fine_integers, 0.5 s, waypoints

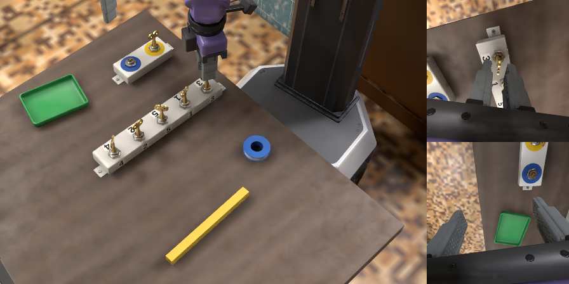R 536 -240 962, 0 0 -100, 0 100 0, 94. L 475 9 890, 0 0 -100, 55 84 0, 20. Camera 1148 534 1870, -46 -34 -82, -62 78 2
53550,-23951,96213,-1,-31415,-8,9400,47493,853,89001,-8920,-30086,24,1974

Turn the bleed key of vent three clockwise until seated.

53550,-23939,96219,1,-31413,-8,9400,47761,906,86682,-8716,-30149,28,1974
